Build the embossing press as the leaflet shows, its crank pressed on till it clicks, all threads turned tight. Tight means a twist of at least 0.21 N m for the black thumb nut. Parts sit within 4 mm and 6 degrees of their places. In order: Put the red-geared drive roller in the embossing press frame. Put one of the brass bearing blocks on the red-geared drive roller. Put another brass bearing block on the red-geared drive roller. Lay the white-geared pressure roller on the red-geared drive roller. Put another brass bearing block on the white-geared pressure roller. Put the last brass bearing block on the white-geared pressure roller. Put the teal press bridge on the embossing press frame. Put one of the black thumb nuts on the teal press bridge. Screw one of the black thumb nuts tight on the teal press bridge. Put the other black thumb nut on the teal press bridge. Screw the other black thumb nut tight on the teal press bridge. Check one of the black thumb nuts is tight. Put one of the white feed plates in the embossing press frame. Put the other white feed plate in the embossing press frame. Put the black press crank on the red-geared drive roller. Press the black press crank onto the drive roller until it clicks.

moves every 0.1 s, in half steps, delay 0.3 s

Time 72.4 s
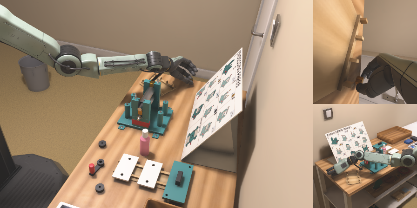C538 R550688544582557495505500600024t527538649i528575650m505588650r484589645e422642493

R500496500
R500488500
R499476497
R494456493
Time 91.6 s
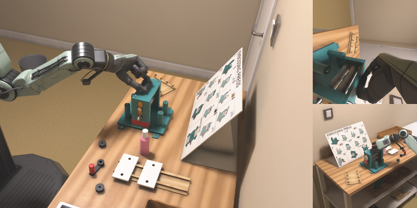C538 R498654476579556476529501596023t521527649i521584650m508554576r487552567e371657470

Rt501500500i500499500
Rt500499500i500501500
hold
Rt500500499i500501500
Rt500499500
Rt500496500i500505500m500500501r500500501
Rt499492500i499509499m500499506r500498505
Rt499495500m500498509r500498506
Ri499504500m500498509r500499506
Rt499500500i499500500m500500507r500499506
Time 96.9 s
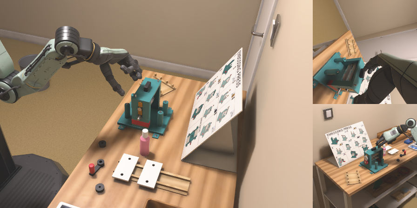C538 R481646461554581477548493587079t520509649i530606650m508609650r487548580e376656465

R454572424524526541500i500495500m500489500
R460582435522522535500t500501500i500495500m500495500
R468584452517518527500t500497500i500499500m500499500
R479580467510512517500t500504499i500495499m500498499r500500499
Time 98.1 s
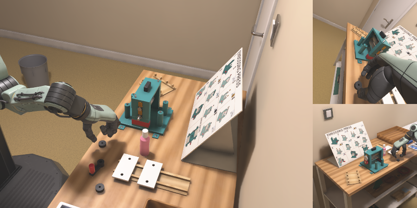C538 R460681434500600500577500564038t520529648i530585649m508587649r487549578e374655455

R499502502
hold
Re497490503
Re494480504
R500502500e493474506
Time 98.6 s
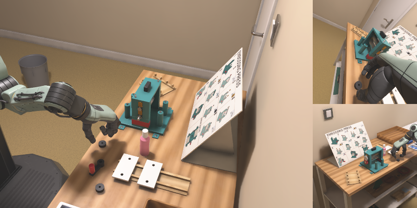C538 R460681434500600500577500564045t519524649i530588650m508588649r487548580e374655455

R500502500e491470505
R500500500500502500500e491466505
R500500500e491464505
R500500500500500500500e491466505
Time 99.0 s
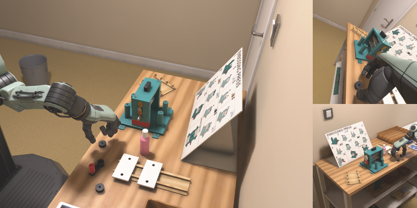C538 R460682434500600500577500564045t519524649i530588650m508588649r487548580e373651456

Re494470504
Re494474504
Re495480502
R500498500
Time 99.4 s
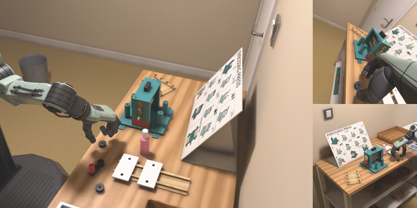C538 R461681434500600500577500564045t519524649i530588650m508588649r487548580e371644457

hold
hold
hold
R500502500
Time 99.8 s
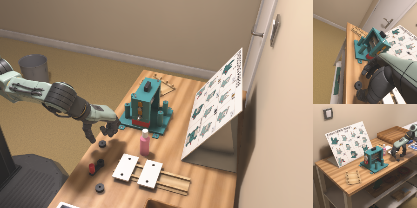C538 R461681434500600500577500564045t519524649i530588650m508588649r487548580e370639458

R500506500500502500500
R500516500500506500500
R500524500500506500500
R500526500500504500500
R500524500
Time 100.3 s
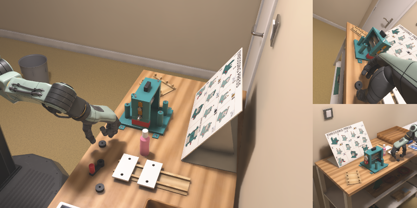C538 R461682434500600500578500563045t519524649i530588650m508588649r487548580e370640458

R500522500500502500500
R500518500
R500510500
R500504500
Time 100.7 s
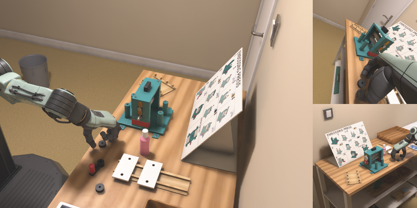C538 R461688434500600500580500560045t519524649i530588650m508588649r487548580e369640459

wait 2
Rt500504500i500498500m500497500
Rt500505500i500496500m500496500
Rt500505500m500496500
Rt500504500i500496500m500496500
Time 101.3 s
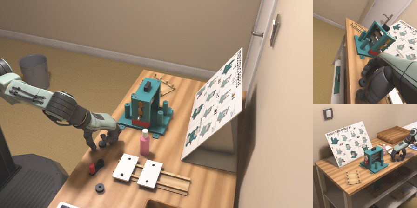C538 R461690434500600500580500560045t519524649i530588650m508588649r487548580e369640459

Rt500504500i500496500m500496500
Rt500504500i500496500m500496500
Rt500504500i500496500m500496500
Rt500504500i500496500m500496500
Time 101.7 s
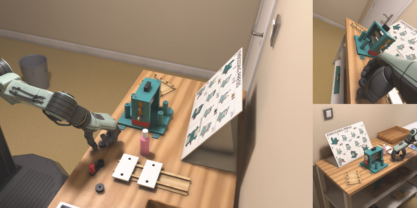C538 R461690434500600500580500560034t520530649i530584650m508583649r487548580e369640459

Rt500504500i500496500m500496500
Rt500504500i500496500m500496500
Rt500504500i500496500m500496500
Rt500499500i500496500m500501500
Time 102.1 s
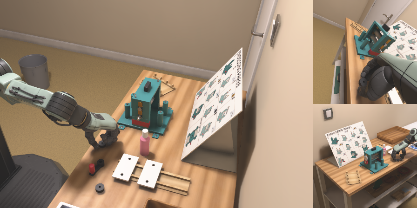C538 R461690434500600500580500560025t520534649i530579650m508578649r487548580e369640459

Rt500504499i500499500m500498499
Rt501514496i499496499m500494498r500500497
Rt502520494i499494498m499491497r500500496
Rt501515496m499493498
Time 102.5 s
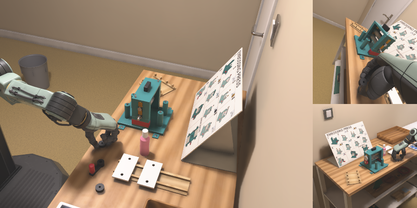C538 R461690434500600500580500560022t520535649i531575650m508577650r487548580e369640459

Rt501516495i499492497m499491496r500500496
R500498500
R499492502r500500497
R499480502499500497500i499493498m500492497r500501497
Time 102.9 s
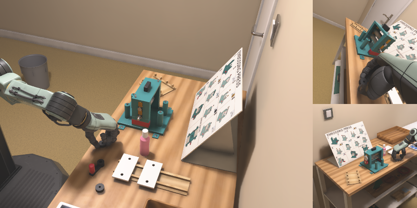C538 R461690434500600500580500560018t520538648i530575650m508576650r487548576e369640459

R499466506498498495500
R499450517498494490500r500501497
R501438538496490485500
R504432558493482475500t501517495r500501497
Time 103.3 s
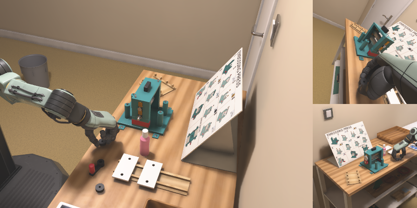C538 R461687434501600500580499560018t520538648i531575649m508576649r487549572e368640459

R511428576494476473500t502520494i499491497m500490496
R523426588494472478500t502522493i498490497m500489496r500501498
R538428590496472485500t502523492i498489496m500488495r500501499
R555432586499472493500
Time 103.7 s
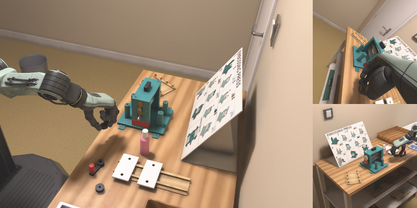C538 R462673444516599496572491568018t520538648i531575649m508576649r487550569e364642463

R570436582501472498500
R582440578501474503500
R589446571499476508500
R591454563499478513500
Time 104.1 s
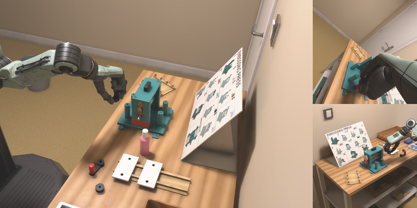C538 R472657463526597497555488582017t520538648i530574649m508576649r487551567e369641465

R588464555501480513500
R581476545500484515500
R571484537499488517500
R564492534499488517500
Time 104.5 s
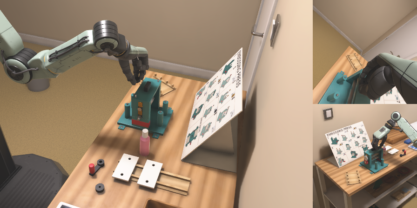C538 R491647478519598500541492591017t520538648i530574649m508576649r487551567e394632463

R555506528499490517500
R542518520498494514500
R522524509
R507522503500500500500
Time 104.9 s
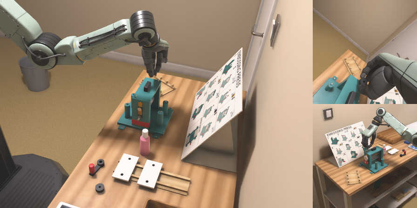C538 R505644487505600501531498595017t520538648i530574649m508576649r487551567e415617465

R498514499
R498506499
hold
hold
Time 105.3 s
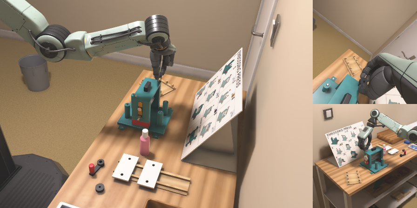C538 R509649489500600500530500596017t520538648i530574649m508576649r487551567e422611466

hold
hold
R501500498
R501502498
R500506500501498498500
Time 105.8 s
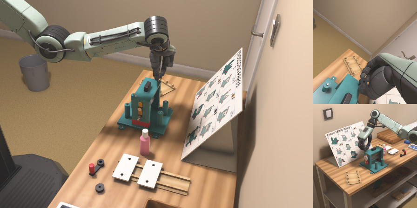C538 R509649489500600500530500595017t520538648i530574649m508576649r487551567e422611466

R498510499
R499512497
R501512498
R500510500
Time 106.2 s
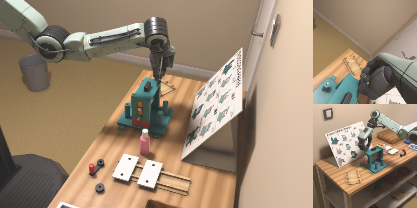C538 R509650489501600500529499596017t520538648i530574649m508576649r487551567e422611466

R500506500501504498500
R500502500501524498500
R500502500500544500500
R500502500500552500500
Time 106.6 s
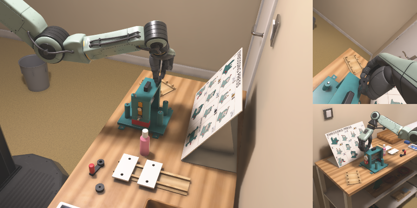C538 R509653489501600500529499596017t520538648i530574649m508576649r487551567e421612466

R500502500500550500500
R500500500500532500500
hold
Rt504523492i498490497
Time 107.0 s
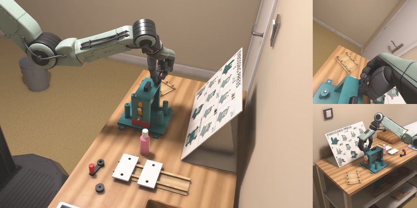C538 R509653489502600500558499582017t519538648i531574649m508576649r487551567e414619467

hold
Rt503517495i499492498m499491497
Rt500506498i500497499m500497499
Rt499500500i500500499m500501500
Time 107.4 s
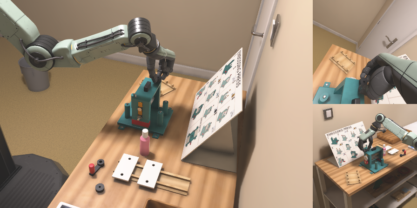C538 R509653489502600500565499576017t520538648i530574649m508576649r487551567e411621468

Rt499499500i500501500
Rm500501500
Rt500499500i500501500m500501500
Rt500497500i500503500m500503500
Rt499492500i499508500m500507500r500499503
Rt500489500i499511500m500510500r500497507
Rt500490500i500509500r500497508
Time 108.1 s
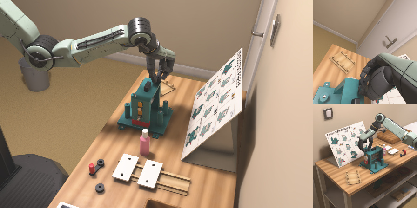C538 R509652489502600500565499576022t520536649i531577649m508578650r487551567e411621468

Rr500498507
Rr500500505
Rr500500504
hold
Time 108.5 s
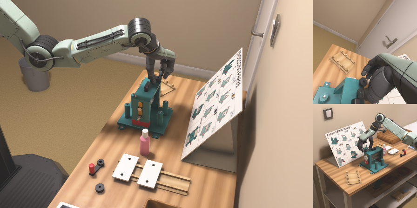C538 R509653489502600500565499576042t519526649i530587649m508587650r487548574e411621468

Rt500498500
hold
Rt500497500
R503502497t500497501
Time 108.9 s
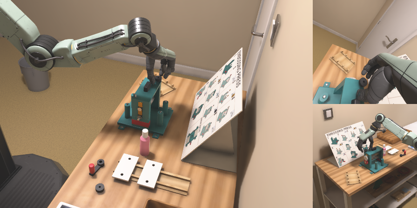C538 R509653489502600500565499576044t519525648i531589649m508588650r487548579e411621468

R530502491499502502500
R553502488t500497501
R549500512t500499500
R528500536500500500500t500501499
R495498526500500500500
R468498504t500501500
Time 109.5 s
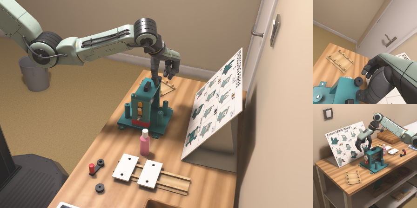C538 R515653487500600500566500575047t520522649i531589649m508588650r487548579e416617468

R459500500t502501500
R461500514
R475500533t506502500
R492500544
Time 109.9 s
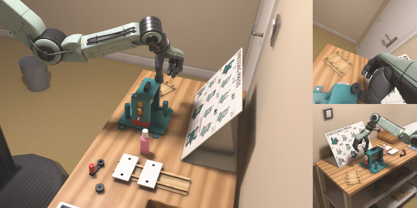C538 R516653491500600499566500576046t515523648i531589649m508588650r487548579e417617469

R515502541t505506500
R533500529t502508500
R541500506t499508500
R541500485t497505500
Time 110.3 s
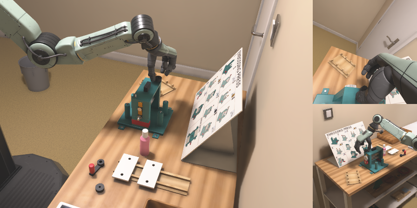C538 R510653496500600500566500575051t520519649i531589649m508588650r487548579e412620472

R527500466t495502500
R508500456t493498500
R483500458t493494500
R465502470t495490500
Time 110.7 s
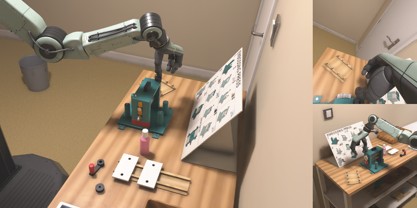C538 R518653499500600500566501575040t525529649i531589649m508588650r487548579e418615473

R458504491t500488501
R460502513t503489501
R471500531t506493501
R487502540t507498501
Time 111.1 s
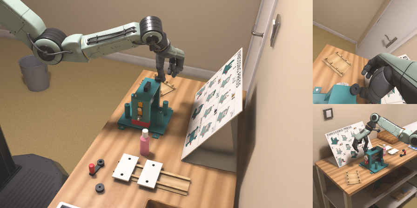C538 R517653491500600500566500575039t515531648i531589649m508588650r487548579e417616469

R511502540t506503500
R530500532t504506500
R539500510t501508500
R541500489t497509499
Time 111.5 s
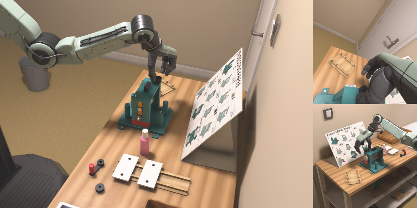C538 R511653496500600500566500575054t518515649i531589649m508588650r487548579e412620472

R531500468t492508499
R513500453t490502499
R489502454t490496500
R467504466t493492501
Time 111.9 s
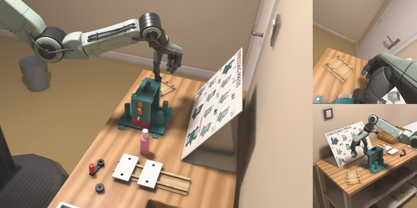C538 R517653500500600500566501575045t529524649i531589649m508588650r487548579e418615473

R457504488t498489502
R459502509t501490502
R470502529t505493501
R485502539t507498501
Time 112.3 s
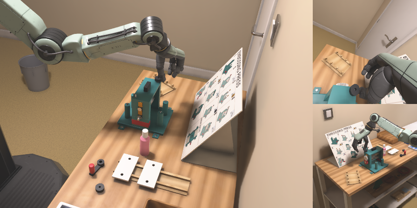C538 R517653491500600500566500575039t515531647i531589649m508588650r487548579e417616470

R507502540t508503501
R526500535t506507500
R539500516t503511500
R544500495t499512499
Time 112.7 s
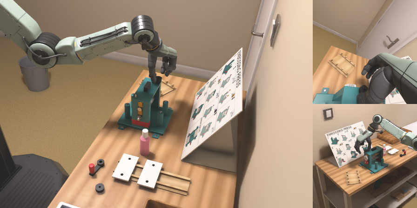C538 R511653495500600500566500575054t515515649i531589649m508588650r487548579e412620471

R534500471t494509499
R517500455t492504499
R491500455t491498500
R470502463t493493501
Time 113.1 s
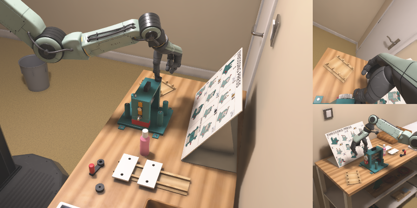C538 R517653500500600500566501575045t527524649i531589649m508588650r487548579e418616473

R459504485t497490501
R456504505t501488501
R467502525t505491501
R481502540t508496501
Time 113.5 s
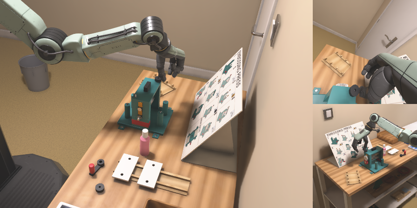C538 R517653492500600500566500575036t516533647i531589649m508588650r487548579e417616470

R494502541t508501501
R501500533t507506500
R484500496t504507500
R470500457t500504500
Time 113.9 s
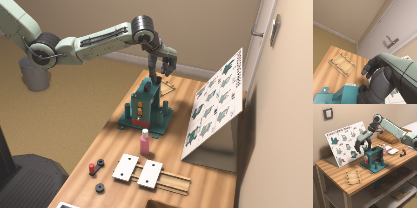C538 R511653495500600500566500575053t515516649i531589649m508588650r487548579e412621471

R508500440t498502500
R559500443
R568500477
R544502525
